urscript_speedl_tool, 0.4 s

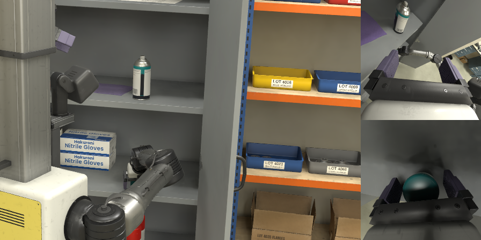R -119 895 2165, -10 84 53, 98 0 19, 94. L -365 343 2034, 91 39 14, 29 -36 -89, 94. Base. Camera 917, 1 28 96, 100 -5 0

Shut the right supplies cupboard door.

speedl(in_tool([0.030, -0.003, -0.101, 0.00, 0.00, 0.00]), a=5) # right
rq_move(0) # right
speedl(in_tool([0.000, 0.000, 0.000, 0.00, 0.00, 0.00]), a=5) # left
rq_move(1) # left
set_base([0.000, 0.000, 0.000])
